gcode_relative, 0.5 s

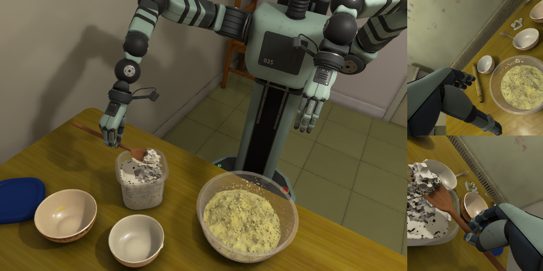R 627 -330 934, 2 4 -100, 100 0 2, 6, tips 13 32 103, 19 51 105, 5 50 104, -8 37 47. L 519 125 1142, 0 0 -100, -100 0 0, 81, tips 13 10 103, 18 -89 104, 3 -89 105, -11 -90 102. Camera 1209 112 1605, -72 -23 -66, -39 92 10

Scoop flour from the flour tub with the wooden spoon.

T1 G91 G1 X-0.5 Y-0.4 Z0.6 A0.8 B0.0 C0.1 S0.0
